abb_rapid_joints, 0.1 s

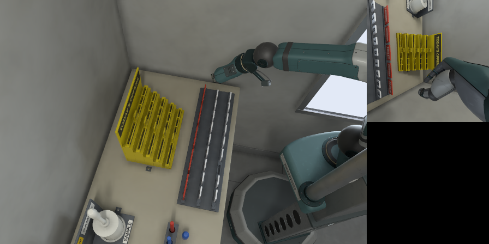R joints -51 2 111 28 -57, 398 387 376, 55 -13 -83, -7 98 -20, 12, tips 15 27 124, 15 63 125, 6 44 73. Torso joints 703. Base. Camera -200 691 1245, 45 -13 -88, -22 -98 3
MoveAbsJ [-51.1,2.4,110.7,28.4,-57.2], vmax, fine, tool0;
g_MoveTo 11.8;
Set_thumb [15.3,26.6,124.3];
Set_index [15.4,63.0,125.2];
Set_middle [6.0,43.8,73.4];
Set_torso [703.1];
Set_base [0.0,0.0,0.0];

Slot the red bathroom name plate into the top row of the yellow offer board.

MoveAbsJ [-54.8,1.0,120.6,19.9,-68.9], vmax, fine, tool0;
g_MoveTo 10.3;
Set_thumb [15.2,28.8,124.5];
Set_index [15.1,64.5,125.5];
Set_middle [5.9,43.9,73.7];
